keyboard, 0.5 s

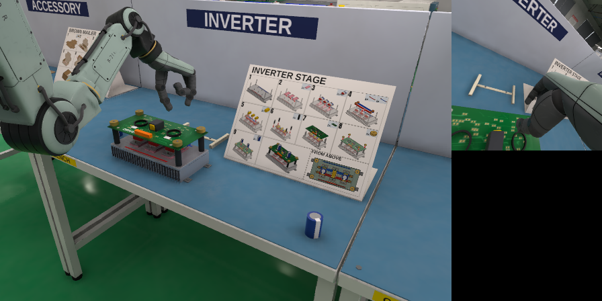R -138 337 943, 4 100 2, 84 -4 54, 24, tips 20 26 148, 20 86 150, 8 53 87, -13 49 79. Base. Camera 517, 0 46 89, 100 0 0

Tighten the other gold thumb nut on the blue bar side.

> a51 w35 q32 x1 middle 0 -1 2 ring 0 0 1
